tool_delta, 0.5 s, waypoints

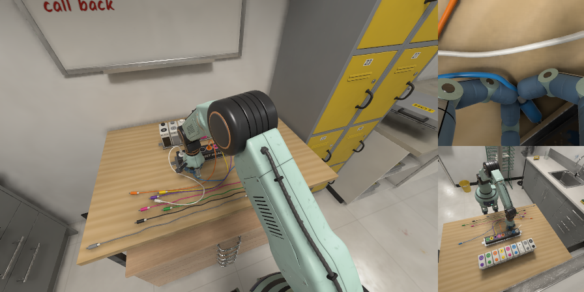R -111 648 478, 0 100 -1, -43 1 90, 3, tips 0 -2 131, 13 8 131, -10 5 131. Base. Camera 647, 0 70 72, 100 0 0

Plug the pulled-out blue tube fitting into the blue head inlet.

R504476443500500500497t500503499i495497498m503499499 B500500500
